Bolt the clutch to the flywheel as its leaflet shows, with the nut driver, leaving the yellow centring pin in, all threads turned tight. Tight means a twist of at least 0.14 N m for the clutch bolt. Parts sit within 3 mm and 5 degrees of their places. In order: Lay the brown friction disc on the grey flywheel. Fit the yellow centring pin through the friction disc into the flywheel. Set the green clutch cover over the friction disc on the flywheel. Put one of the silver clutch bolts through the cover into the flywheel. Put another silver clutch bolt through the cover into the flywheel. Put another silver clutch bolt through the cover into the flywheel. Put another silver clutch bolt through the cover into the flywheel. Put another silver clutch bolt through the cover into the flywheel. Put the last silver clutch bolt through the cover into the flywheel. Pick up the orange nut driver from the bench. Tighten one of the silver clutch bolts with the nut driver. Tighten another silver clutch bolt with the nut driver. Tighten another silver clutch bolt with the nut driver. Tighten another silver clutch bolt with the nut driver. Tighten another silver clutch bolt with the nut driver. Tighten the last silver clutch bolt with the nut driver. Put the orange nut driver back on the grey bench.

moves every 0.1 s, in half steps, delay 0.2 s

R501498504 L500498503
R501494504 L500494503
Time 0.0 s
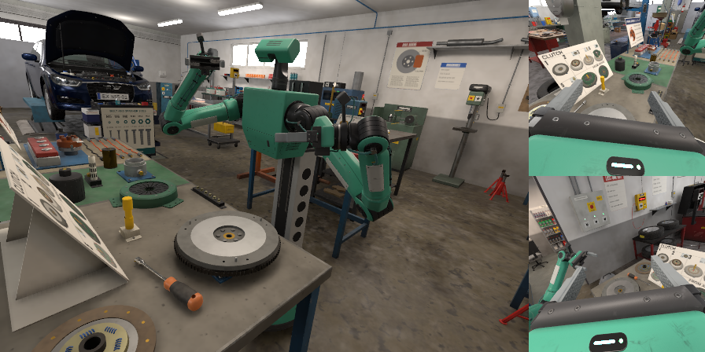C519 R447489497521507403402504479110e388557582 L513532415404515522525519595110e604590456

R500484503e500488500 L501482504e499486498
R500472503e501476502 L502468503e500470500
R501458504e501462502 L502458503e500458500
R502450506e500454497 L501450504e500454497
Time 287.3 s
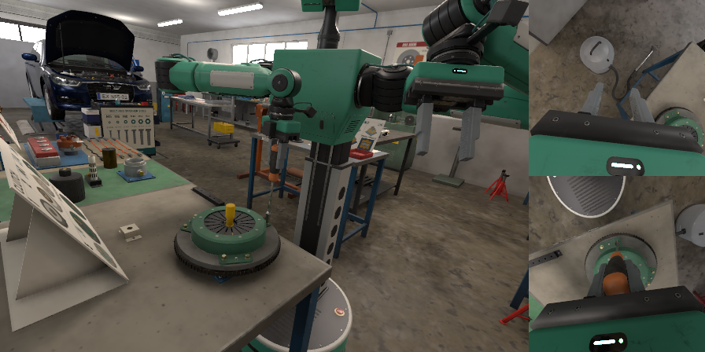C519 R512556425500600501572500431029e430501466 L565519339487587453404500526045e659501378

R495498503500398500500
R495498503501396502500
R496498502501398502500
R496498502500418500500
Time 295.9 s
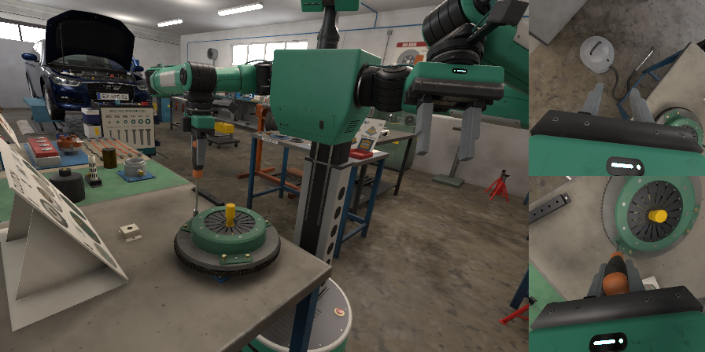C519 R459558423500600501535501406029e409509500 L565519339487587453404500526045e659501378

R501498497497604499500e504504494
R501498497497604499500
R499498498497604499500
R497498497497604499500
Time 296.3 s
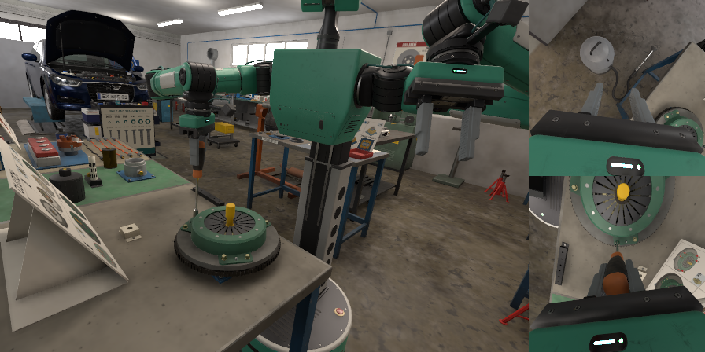C519 R459558422500600501449501414029e409510499 L565519339487587453404500526045e659501378

R497498497497604499500
R496498500496604500500
R496498500496604500500
R496498500496604500500
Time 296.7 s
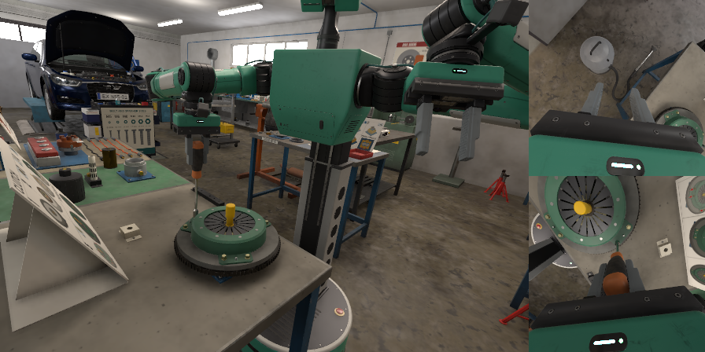C519 R458558421500600501403500475029e410512499 L565519339487587453404500526045e659501378

R496498502496604502500
R495498503496604502500
R495498504497604499500
R494498505497604499500
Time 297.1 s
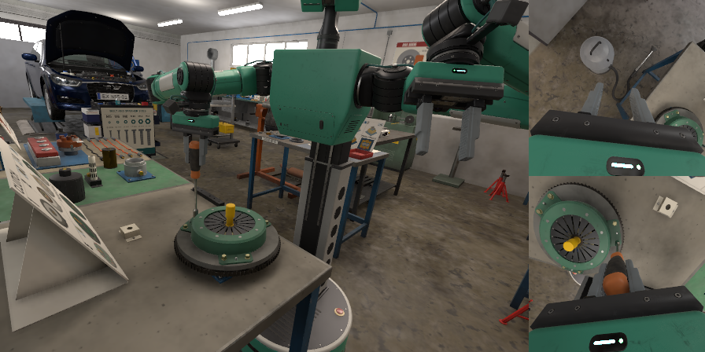C519 R458558421500600500409499542029e410515499 L565519339487587453404500526045e659501378

R496498506496604502500
R498498505496604502500
R499498507498606501500e499500503
R499498507498604501500e492478506
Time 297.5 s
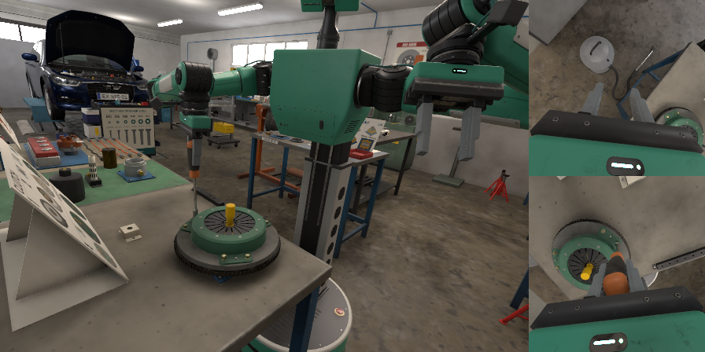C519 R457558422500600500466499594029e410518500 L565519339487587453404500526045e659501378

R499498507498604501500
R501498506498598501500
R500494504498560501500
R500488504
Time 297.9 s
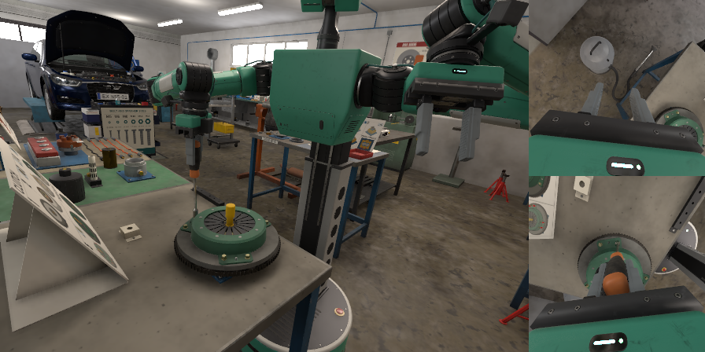C519 R457558423500600501550499587029e410516501 L565519339487587453404500526045e659501378

R499486503
R501486502498492501500
R500492500500456500500
R500496500500418500500
